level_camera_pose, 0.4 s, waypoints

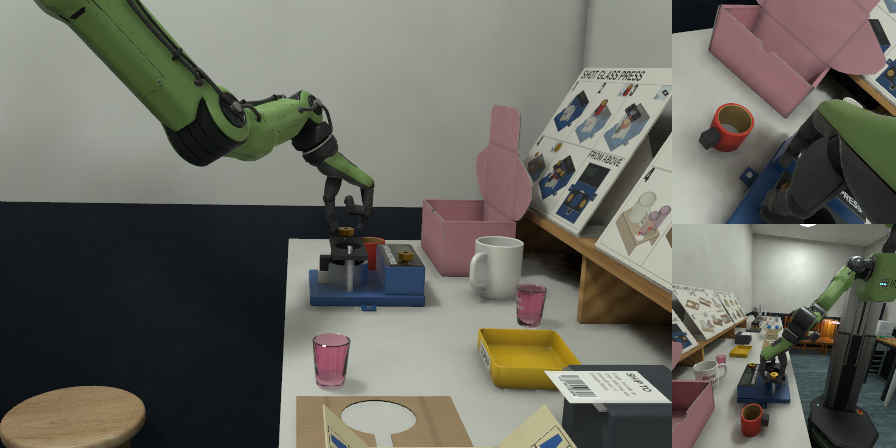R 28 278 1314, -3 100 1, 97 3 23, 16, tips 15 25 125, 15 68 125, 6 43 74, -10 40 67. Base. Camera 383, 0 21 98, 100 -2 0
R507570579497600501597503523016t500500500i500500500m500500500r500500500 B500500500

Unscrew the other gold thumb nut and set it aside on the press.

R512570571504600499597497524017t500499499m500501500
